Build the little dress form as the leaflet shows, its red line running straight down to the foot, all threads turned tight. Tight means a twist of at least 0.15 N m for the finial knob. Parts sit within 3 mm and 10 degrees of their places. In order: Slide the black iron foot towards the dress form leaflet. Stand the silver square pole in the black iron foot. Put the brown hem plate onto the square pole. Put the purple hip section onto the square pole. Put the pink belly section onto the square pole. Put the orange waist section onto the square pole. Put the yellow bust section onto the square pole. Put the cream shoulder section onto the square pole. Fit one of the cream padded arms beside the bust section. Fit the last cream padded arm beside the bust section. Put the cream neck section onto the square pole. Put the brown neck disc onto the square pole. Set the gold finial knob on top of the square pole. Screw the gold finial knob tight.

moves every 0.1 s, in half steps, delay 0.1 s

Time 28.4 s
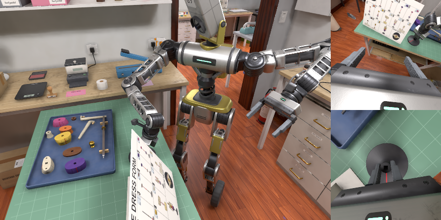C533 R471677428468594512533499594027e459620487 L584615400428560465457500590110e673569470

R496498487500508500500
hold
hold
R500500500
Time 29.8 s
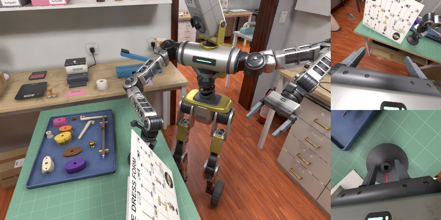C533 R470677427468594514537499593049e460620486 L584615400428560465457500590110e673569470

R504448494
R501424497497504499500e482458495
R495422507496508495497e469444504
R472448525492518493500e455464530
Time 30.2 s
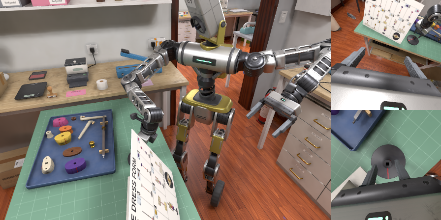C533 R471665426469594512538501592049e458615485 L584615400428560465457500590110e673569470

R451482541488526488500e445492557
R441504548486530485500
R440508546486530485496
R440508546485530487500
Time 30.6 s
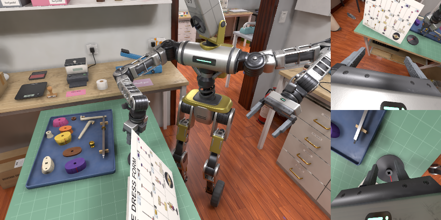C533 R459661436481598507558505581042e444611500 L584615400428560465457500590110e673569470

R440508546485528487500
R439508545485528487500
R439506545485530487496
R441506544485530487500
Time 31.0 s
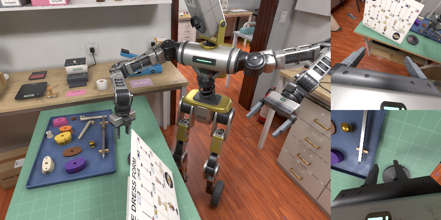C533 R446663446492600499575507566038e437612517 L584615400428560465457500590110e673569470

R439506545485530487500
R439508545485528487500
R439508545484528485496
R439506545484530485500
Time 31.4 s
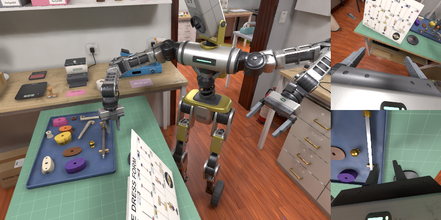C533 R434664454499599489586506550034e434611530 L584615400428560465457500590110e673569470

R440504542485530487500
R447504537488526488500
R455504530489520492500
R466504523493514495500
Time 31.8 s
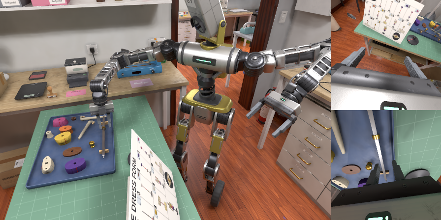C533 R421665464506597477596501529034e433607546 L584615400428560465457500590110e673569470

R481502516496510495497
R491502509498504496497
R496500502
R499500498500500500500
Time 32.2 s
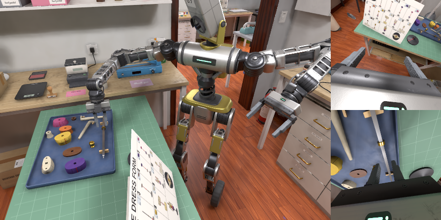C533 R418666466507597475597499525031e434606549 L584615400428560465457500590110e673569470

hold
hold
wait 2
R502524499
R502546499500502500500
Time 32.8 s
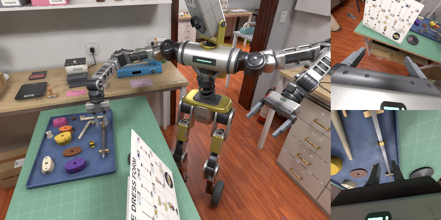C533 R418667466507597475597499525031e434607548 L584615400428560465457500590110e673569470

R500558500
R497558499499502503500
R501548497499502503500
R501534497
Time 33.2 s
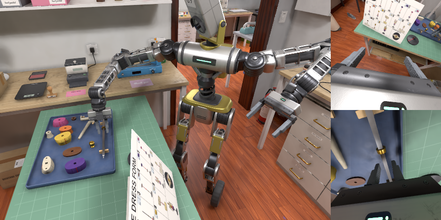C533 R418679465506597475597500523031e435611547 L584615400428560465457500590110e673569470

R499516498
R500504500
hold
R500500500500500500469
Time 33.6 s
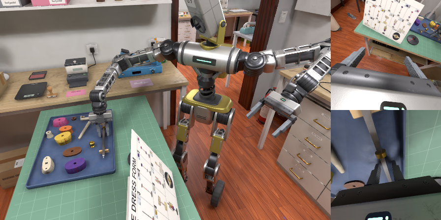C533 R418681465505597475597500523031e435612546 L584615400428560465457500590110e673569470

hold
R500500500
hold
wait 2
R500478500 L478508510504506500500
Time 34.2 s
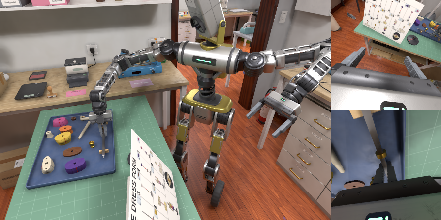C533 R418681465506597475597500523009e435612546 L584615400428560465457500590110e673569470

R502452499499500498500 L453516522508512498500
R505426493496498495500 L431526533513518498500
R513414489490496494500 L417532540514524498500
R527420478483492488500 L408536544515526495500
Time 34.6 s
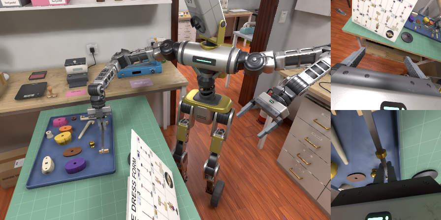C533 R419667464508595471597499524009e434607549 L570620407425563480469493595110e671574457

R538436468476490483500 L408538544514526493500
R544448466473488480500 L412540542512526492500
R544452466471488481500 L413544540508528489500e417650409
R544454466471486481500e500492509 L412548542505528487500
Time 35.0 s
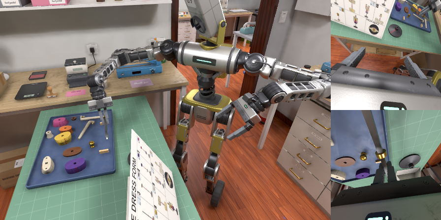C533 R428655457524586455594491533009e434606551 L551629416428569501488486598110e658604436

R544458466471486481500 L412550542504530485500
R542460467471488481500 L416552542500530482500
R544462468473488480500 L417554540496530482500
R543464470473488480500 L419556539493528481500
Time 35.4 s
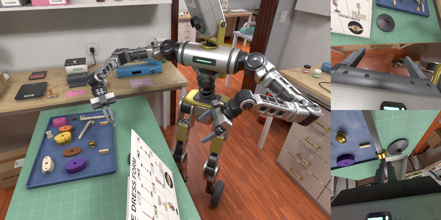C533 R438646450540570442588486545009e434606552 L532640424439578516508486599110e634620423

R543466469471488481500 L422558537491528480500
R543470469471486481500 L425558534486526480500
R542472471473486480500 L426560531482526482500
R542472471473488480500 L427560528479524484500
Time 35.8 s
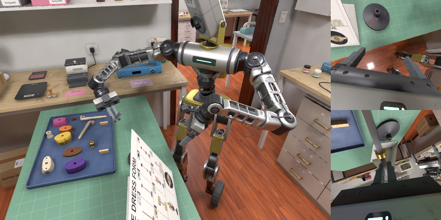C533 R447639443556550434581484557009e435611549 L515653432456588519526492596110e609625418

R542474471471488481500 L431560526477524484500
R542476471471488481500 L432560526475522485500
R540478472473488480500 L434560525474520488500
R541480474473488480500 L443552520477518489500
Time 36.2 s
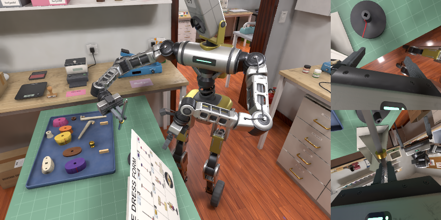C533 R456634437568526431573486567009e437619545 L500667437469595509542506590110e588626420

R541482474471488481500 L452542516480516492500
R541484474471488481500 L468530511487510495500
R541486474473488480500 L481518507492506497500
R542488476473488480500 L492508502
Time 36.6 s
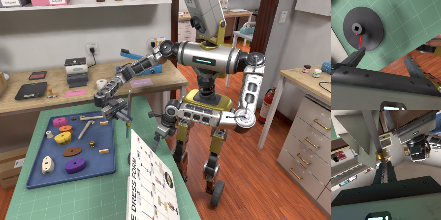C533 R465631431576500435565491576009e442629537 L493674440474597501550513585110e577626424

R540488477472488482500
R536492478474488483500
R531494481480490485500
R520496486487494491500
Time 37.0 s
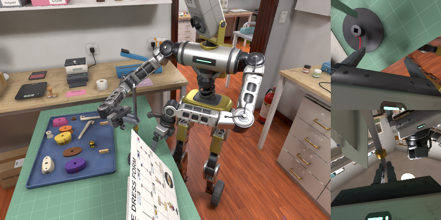C533 R473629426580479444557498582009e449638527 L492674440474597501551513585110e577626424

R512498492490496494500
hold
R502500499
hold
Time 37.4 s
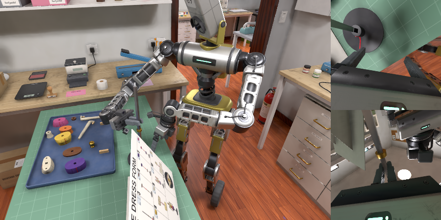C533 R474629425580474446556500583009e451639524 L492674440474597501551513585110e577626424

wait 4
R502506499500498500500
R501512497
R501514497500498500500
R502510499
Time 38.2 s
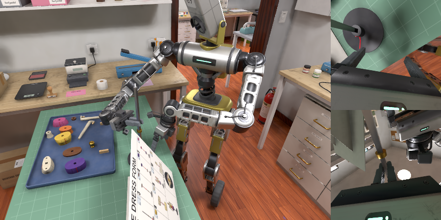C533 R475630425581474447555500583009e451639523 L492674440474597501551513585110e577626424

hold
R500502500
hold
hold
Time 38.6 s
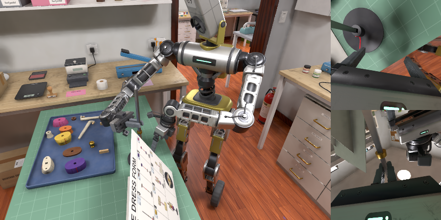C533 R475631425581474447555500584009e451640523 L492674440474597501551513585110e577626424

R500500500
R500504500
R500508500
R500510500
R500510500
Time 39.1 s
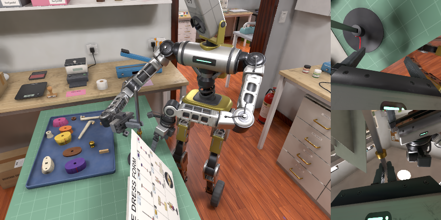C533 R475633425581474447555500584009e452640523 L492674440474597501551513585110e577626424

R500510500
R500512500
R500512500
R500510500
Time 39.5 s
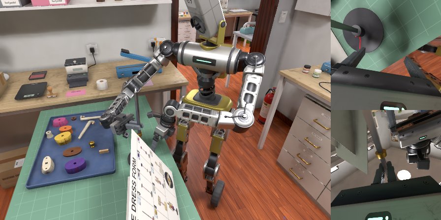C533 R475635425581474447555500584009e452640522 L492674440474597501551513585110e577626424

R502508499
R502510499
R500510500
R500510500
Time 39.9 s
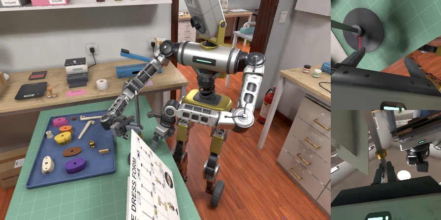C533 R475637425581475447555500584009e453641522 L492674440474597501551513585110e577626424

R500510500
R501510502
R500510500
R500510500
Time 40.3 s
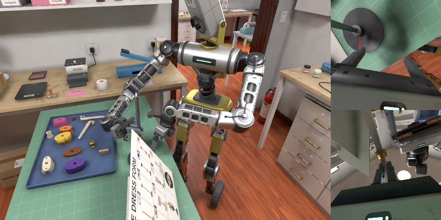C533 R475640425581474447555500584009e454641521 L492674440474597501551513585110e577626424

hold
hold
hold
R500504500500500500514
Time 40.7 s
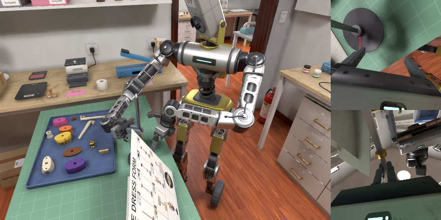C533 R475640425581474447555500584009e454642521 L492674440474597501551513585110e577626424

hold
hold
hold
hold
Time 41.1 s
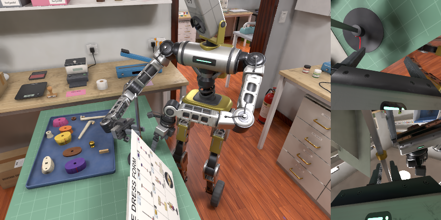C533 R475641425581474447555500584023e454642521 L492674440474597501551513585110e577626424

hold
R478500515 L515478495501498502500
R456500528501500502500 L534456488500494504500
R439502529502498508500 L559446479499490507500
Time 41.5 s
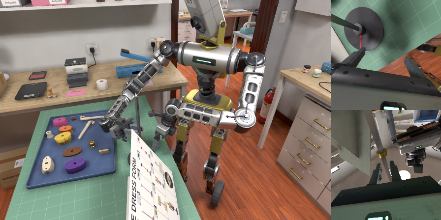C533 R470641428581475447555500584023e452641523 L496669439472596500549514586110e581625422

R437506521503498516500 L575444471503486510500
R452510496504498527500 L587446463503482512500
R472512474503496534500 L590448461502482513500
R482514462505494538500 L590448461502482513500
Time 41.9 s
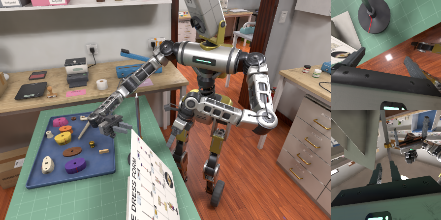C533 R459643428585491449552508585023e448633518 L514657431464593497536517592110e602622416

R482516462505494538500 L590448461502482513500
R479514466505496538500 L590450461503482512500
R476514469505496538500 L590450461503482512500
R474516473505496538500 L590448461502482513500
